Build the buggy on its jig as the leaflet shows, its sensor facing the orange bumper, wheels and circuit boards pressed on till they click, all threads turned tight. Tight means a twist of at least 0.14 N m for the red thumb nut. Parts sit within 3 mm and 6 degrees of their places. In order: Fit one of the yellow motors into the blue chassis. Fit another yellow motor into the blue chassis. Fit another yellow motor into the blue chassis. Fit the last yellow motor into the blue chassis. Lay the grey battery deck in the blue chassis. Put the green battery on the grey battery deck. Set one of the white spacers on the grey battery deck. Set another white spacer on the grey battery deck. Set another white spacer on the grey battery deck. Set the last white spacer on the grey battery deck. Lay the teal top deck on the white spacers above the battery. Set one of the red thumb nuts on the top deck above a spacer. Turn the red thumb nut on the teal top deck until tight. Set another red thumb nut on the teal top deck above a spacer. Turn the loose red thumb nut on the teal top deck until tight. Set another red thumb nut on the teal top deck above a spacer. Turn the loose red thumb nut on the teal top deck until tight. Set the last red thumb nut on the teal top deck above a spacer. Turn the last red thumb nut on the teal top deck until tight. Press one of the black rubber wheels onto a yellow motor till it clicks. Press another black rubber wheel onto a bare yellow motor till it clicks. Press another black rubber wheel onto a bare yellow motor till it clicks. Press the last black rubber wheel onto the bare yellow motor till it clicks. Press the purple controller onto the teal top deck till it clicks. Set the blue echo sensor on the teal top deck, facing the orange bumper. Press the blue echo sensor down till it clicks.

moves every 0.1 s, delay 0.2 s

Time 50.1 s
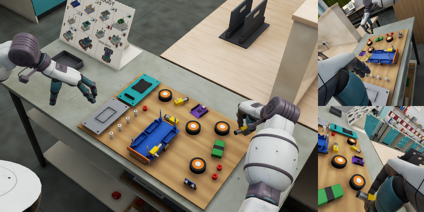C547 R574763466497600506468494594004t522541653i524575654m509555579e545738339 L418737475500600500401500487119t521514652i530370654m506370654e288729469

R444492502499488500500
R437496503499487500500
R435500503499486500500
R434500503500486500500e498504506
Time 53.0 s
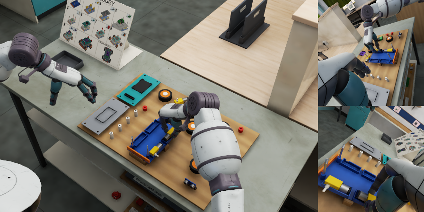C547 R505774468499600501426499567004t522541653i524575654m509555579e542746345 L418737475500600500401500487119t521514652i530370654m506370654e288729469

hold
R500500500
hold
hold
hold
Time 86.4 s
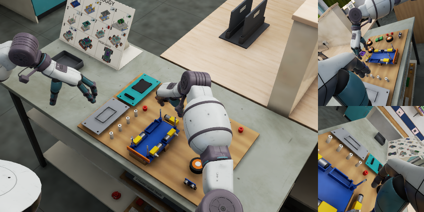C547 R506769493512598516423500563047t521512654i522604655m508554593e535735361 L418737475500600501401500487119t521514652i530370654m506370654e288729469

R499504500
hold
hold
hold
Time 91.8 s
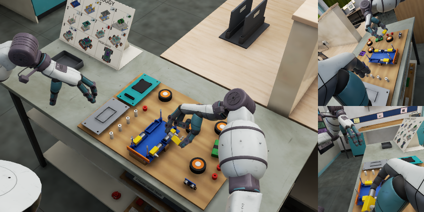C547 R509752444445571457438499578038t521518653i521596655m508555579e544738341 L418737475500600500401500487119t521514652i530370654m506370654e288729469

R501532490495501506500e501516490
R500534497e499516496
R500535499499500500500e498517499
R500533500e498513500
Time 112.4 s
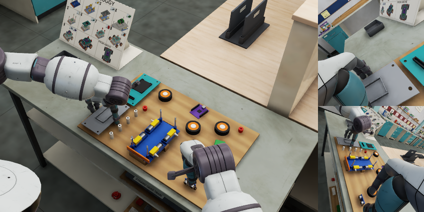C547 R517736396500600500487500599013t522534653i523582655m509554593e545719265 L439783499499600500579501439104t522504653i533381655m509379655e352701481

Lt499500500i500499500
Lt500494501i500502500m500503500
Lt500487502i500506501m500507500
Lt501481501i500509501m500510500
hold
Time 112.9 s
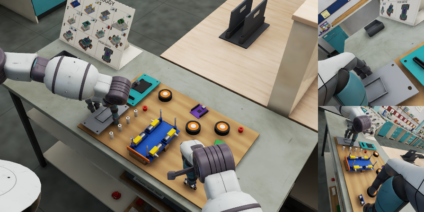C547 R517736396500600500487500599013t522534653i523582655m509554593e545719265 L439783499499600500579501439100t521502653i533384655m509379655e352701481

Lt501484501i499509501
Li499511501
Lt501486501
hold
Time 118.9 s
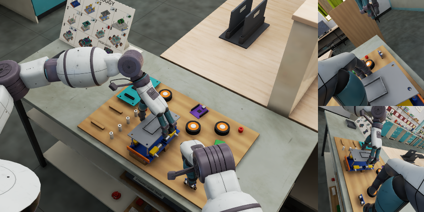C547 R517736396500600500487500599013t522534653i523582655m509554593e545718265 L491760465500600498421501561095t520499654i533384655m509383655e362722483

hold
L500501500500499501500
L500502500
L500503500
L500504499
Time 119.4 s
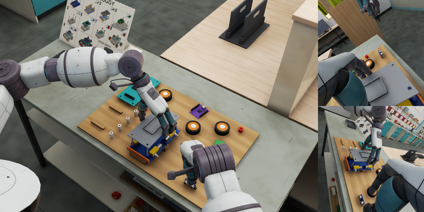C547 R517736396500600500487500599013t522534653i523582655m509554593e545718265 L491761465499600498420500560095t521499654i533384655m509383655e362721483

L500504500
L500504500
hold
hold
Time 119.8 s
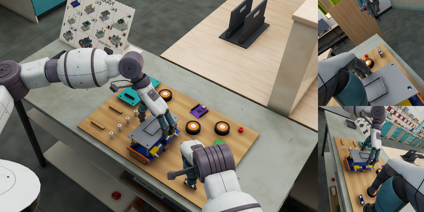C547 R517736396500600500487500599013t522534653i523582655m509554593e545718265 L491762465499600498420500560095t521499654i533384655m509383655e362722483

hold
L500504500
L500509500
L500516500
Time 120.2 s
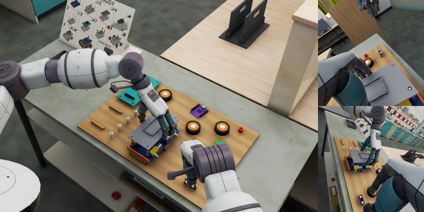C547 R517736396500600500487500599013t522534653i523582655m509554593e545718265 L491763465499600498420500560095t521499654i533384655m509383655e362722484

L500520500e497507501
L500520500
L500516500t502484500i499512500m500505500
L500511499500500499500
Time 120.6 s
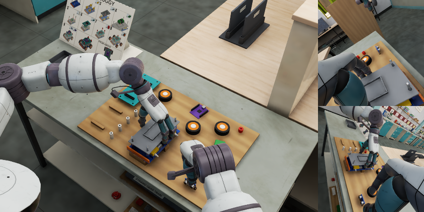C547 R517736396500600500487500599013t522534653i523582655m509554593e545718265 L491770465499600498420500560093t521498654i533384655m509385655e361725484

L499507499
L500503500
L500501500
hold
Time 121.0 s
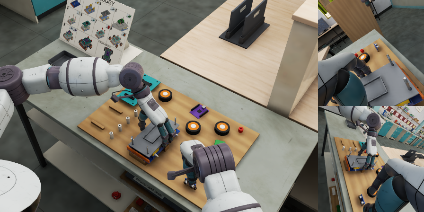C547 R517736396500600500487500599013t522534653i523582655m509554593e545719265 L491774465499600498420501560092t521498653i533385654m509386655e361728484

hold
Lt501492501i500506501m500502500
Lt500501500i500501500m500501500
Li500499500m500499500
hold
Lt500499500i500499500m500498500
Lt500501500i500499500m500498500
Lt500504500i500495500m500494500
Lt500509500i500490500m500489500
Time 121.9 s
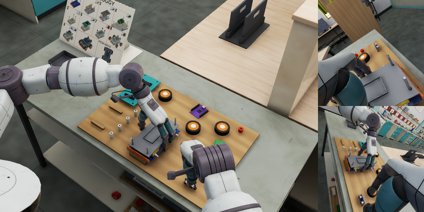C547 R517736396500600500487500599013t522534653i523582655m509554593e545719265 L491774465500600498420501560096t521501653i533383654m509385655e360728484

Li500493500m500489500
Lt500503500m500495500
Li500501500m500501500
hold
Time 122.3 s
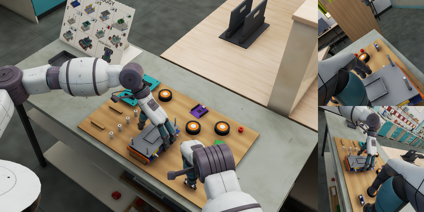C547 R517736396500600500487500599013t522534653i523582655m509554593e545719265 L491774465499600498420501560113t521509653i533375654m509374655e361728484

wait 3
Rt500495501i500507502m499500505
Rt499481503i499523503m498507527
Rt500467502i506536501m497535552
Rt501464499i507534498m500563553
Rt501469496i505524496m502562533
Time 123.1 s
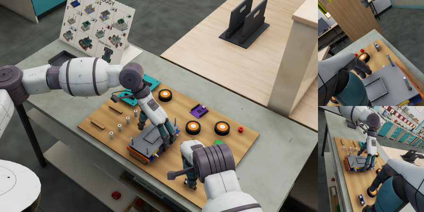C547 R517736396500600500487500599033t521523655i523597658m507556610e545719265 L491774465499600498420501560113t521508653i533375654m509375655e361728484

Rt500482496i506513497m502542510
Rm502521500
hold
hold
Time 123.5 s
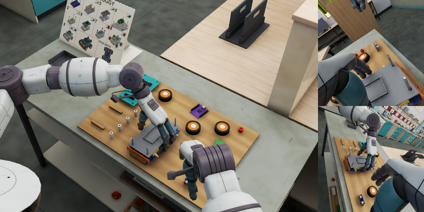C547 R517736396500600500487500599118t522488652i531628654m509623655e545719265 L491774465499600498420501560113t521508653i533375654m509375655e361728484

R503503505500501500500 L500494500
R507508512500503500500t500507501i501498500m500498500 L499487500
R513515523500505500500t500510502i500495501m500494501 L496480501501498500500
R518521533500507500500t500512501i500492500m500491500 L490478502500497500500e489484500
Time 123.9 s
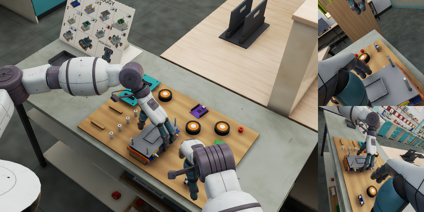C547 R518737398500600500488500599119t521486652i533629654m509630654e546719266 L491773465499600498420501560113t521508653i533375654m509375655e361728484

R523527542500509500500t500506500i500491500m500489500 L479478503500494500500e476484501
R526531547501510499500t500504500i500490500m500489500 L468481504500491500500e462488501
R527532549501511499500t500505500i500495500m500495500 L457481506500487500500e451490500
R528531549501511499500i500496500m500496500e505504537 L450477508500485500500e442487497
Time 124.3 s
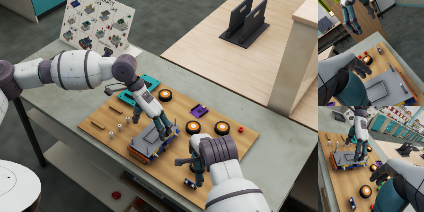C547 R527746412499600500499500600100t522499653i533619654m509619654e548719275 L485764466499600499416500554113t521508653i533375654m509375655e355722484

R528531549501511499500t500505500m500499500e504503540 L445476507500484500500e437486493
R528531550501511499500t500501500e503504541 L446475507500484500500
R527532549501511499500i500499500m500499500e502508541 L446476507500484500500
R527532548502510499500e500508542 L446477507500484501500
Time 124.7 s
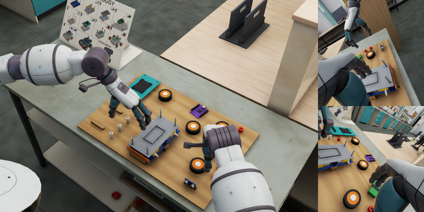C547 R538759433499600500515500599090t522504653i533614654m509614654e551721292 L464755469500600499406500535113t521508653i533375654m509375655e332717483

R524528542502509498500 L446476507500484501500
R519522534501507498500m500499500 L446475507500485500500
R512519522501505499500 L447476507500485500500
R507516512501503499500 L450477507500485501500
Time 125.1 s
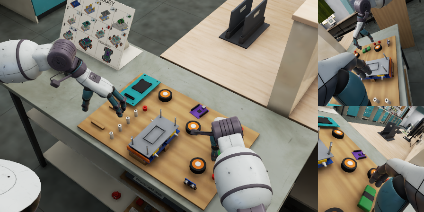C547 R549771451499600501528500596090t522503653i533613654m509614654e551724309 L441745472500600500401500511113t521508653i533375654m509375655e307714476

R503509504 L459481505500488501500
R502503501 L469486504500491501500
L481496502500494501500
L490505502e493508497
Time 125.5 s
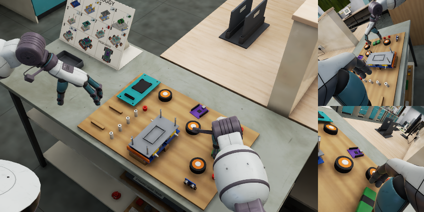C547 R551776456499600501532499595089t522503653i533613654m509613654e550727315 L422736474501600500400501492113t521508653i533375654m509375655e288716468

L497506501
hold
hold
hold
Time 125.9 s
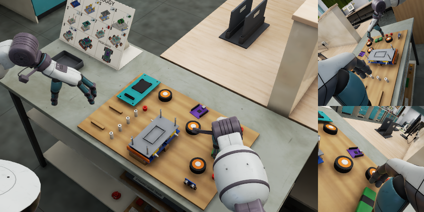C547 R551777456500600501532499595089t522503653i533613654m509613654e550727315 L418737475500600500401500488113t521508653i533375654m509375655e284718466

R501505499
R501510500500501500500
R501513500
R500511500e500501501
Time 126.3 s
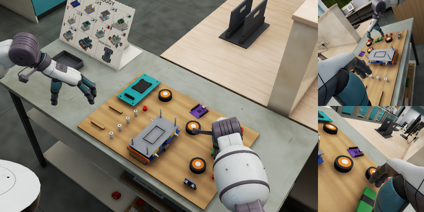C547 R552778456500600501532499595089t522503653i533613654m509613654e550728315 L418737475500600500401500488113t521508653i533375654m509375655e284718466

R500507500
hold
hold
Rt500502500i500498500m500498500
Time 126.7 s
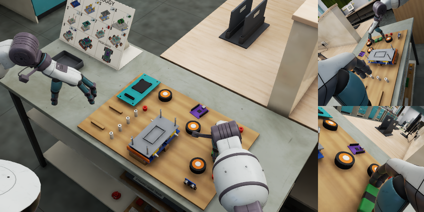C547 R552782456500600501532499595089t522503653i533613654m509613654e550729315 L418737475500600500401500488113t521508653i533375654m509375655e284718466

Rt500505500i500494500m500495500
Rm500495500
Rt500505500i500494500m500495500
Rt500504500i500495500m500495500
Rt500504500i500495500m500495500
Rt500504500i500495500m500495500
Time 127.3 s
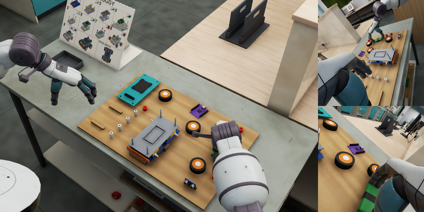C547 R552782456500600502532499595079t522508653i533607654m509608654e550729315 L418737475500600500401500488113t521508653i533375654m509375655e284718466

Rt500499500i501500500m500495500
Rt500503500i500499500m500499500
Rt500509500i500496500m500497499
Rt500516499i499493500m500495499
hold
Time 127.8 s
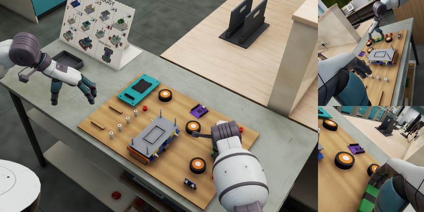C547 R552782456500600502532499595072t522511653i534603654m509603655e550729315 L418737475500600500401500488113t521508653i533375654m509375655e284718466

Rt501516499i499492500m500493499
Rt501515499m500492499
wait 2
R500496500
R500492500
R500484500
R500478500
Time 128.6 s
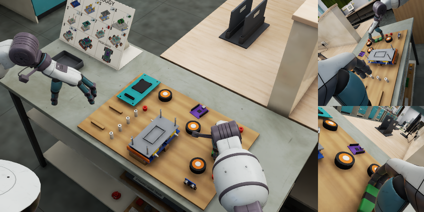C547 R552781456500600502532499595070t521512653i533602655m509603654e550728315 L418737475500600500401500488113t521508653i533375654m509375655e284718466

R500470500
R500467500e499484502
R500464500
R499465500
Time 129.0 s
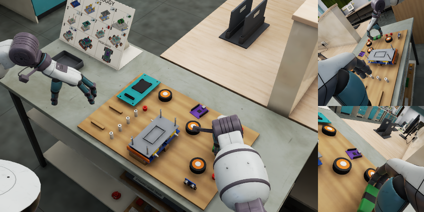C547 R552771456500600502533499595070t521512653i533602655m509603654e550724315 L418737475500600500401500488113t521508653i533375654m509375655e284718466

R494467501500501500500
R487470502500502500500
R474476505500504500500e497484507
R461482507500506500500e496484513
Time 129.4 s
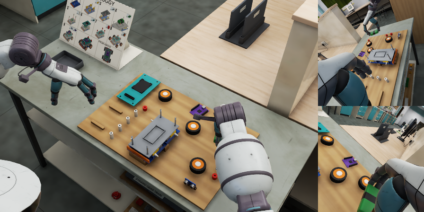C547 R551758456500600502533498594070t521512653i533602655m509603654e550720316 L418737475500600500401500488113t521508653i533375654m509375655e284718466

R449489508500507500500e495486518
R442496509499509500500e494488522
R439499509499509500500e492487528
R438500510500509500500e491487529
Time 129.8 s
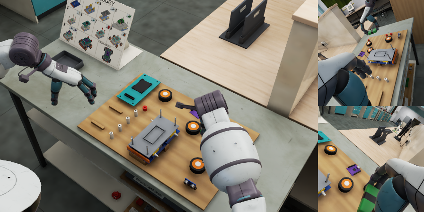C547 R536750458500600502540498591070t521512653i533602655m509603654e548714320 L418737475500600500401500488113t521508653i533375654m509375655e284718466

R438500510500509500500e489486532
R440500509500509500500e486486537
R447506507499508500500e486492536
R457511507499507500500e488496531
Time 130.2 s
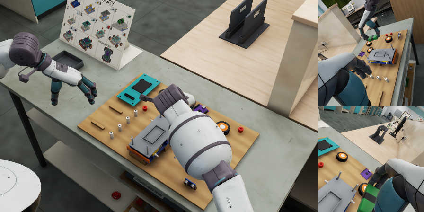C547 R510750462500600503553498585070t521512653i533602655m509603654e545708332 L418737475500600500401500488113t521508653i533375654m509375655e284718466

R471518505500505500500e491501523
R483525502e496509514
R493526501e500512506
R498525500e501511503
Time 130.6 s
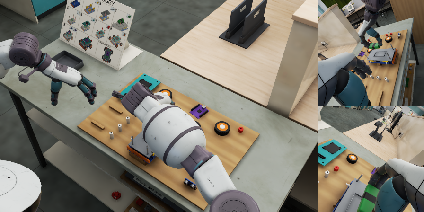C547 R492755465501600502561498579070t521512653i533602655m509603654e540707345 L418737475500600500401500488113t521508653i533375654m509375655e285719466

R500519500
R500511500
R500504500
hold
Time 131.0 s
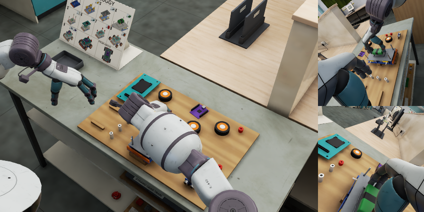C547 R490765465501600502561498579070t521512653i533602655m509603654e540712347 L418737475500600500401500488113t521508653i533375654m509375655e284719466

R500500500
hold
hold
hold
